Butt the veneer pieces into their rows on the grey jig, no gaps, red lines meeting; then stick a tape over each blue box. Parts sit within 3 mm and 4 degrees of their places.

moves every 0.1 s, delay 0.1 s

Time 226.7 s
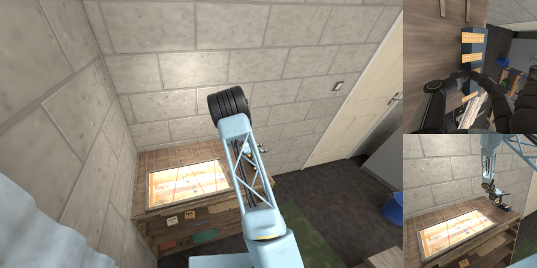C538 R587703438556581516578442522000t500486676i530624657m500508678r470625657e520558358

R503490501499500502500t500502500
R506485501498500505500t500502499i500499501m500494497r500499501
R509482502498500508500t500505498i500494505m500489495r500496504
R510480503498500509500t500507497i500493506m500486494r500493506
R508479503497500509500i500492506r500491507
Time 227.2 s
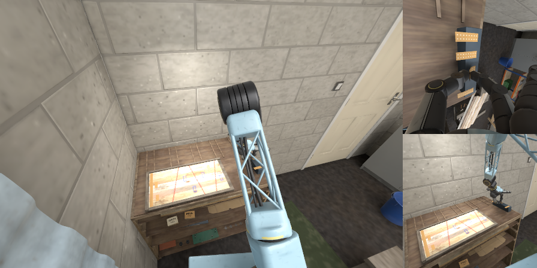C538 R589698438551585514582447523000t500487676i530623659m500508678r470624658e529553356

R504486502498500507500t500508497i500492506r500490507
Ri500492506m500488495r500494505
Ri500492505r500498501
Ri500492505r500501499
R499500499500499500500t500505497i500495503m500491496
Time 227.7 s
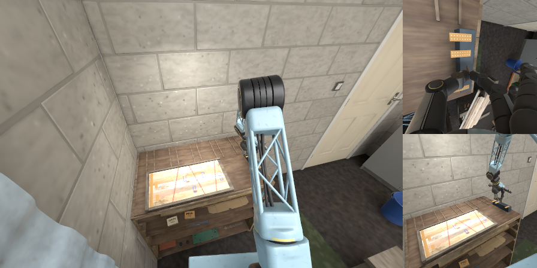C538 R591692439543590512586455524000t500488676i530610668m500507678r470608670e541547353

R492498497500496500500t500502499i500502499m500497499
R480495495500490501500t500499500i500505497m500501500r500500501e499489490
R463494491499482501500i500505497e496482482
R449495487499474502500t500499500m500501500
R439498485499470502500t500499500m500501500
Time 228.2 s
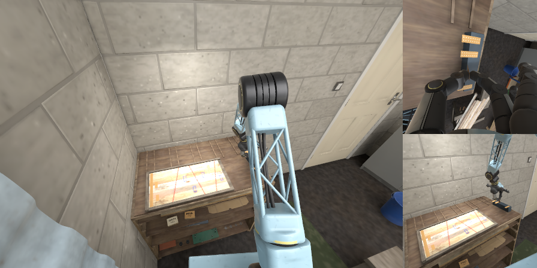C538 R583691437540590518582456537000t500487676i530610668m500508678r470610669e540543348

R436499485499468502500t500496500m500503500
R436500485498468502500t500492500i500504497m500508500r500506495
R436500485498468502500t500491500i500509493r500511492
R437501485498468502500t500492500i500510492r500509494e506489487
R436502486498468502500i500508493r500514488
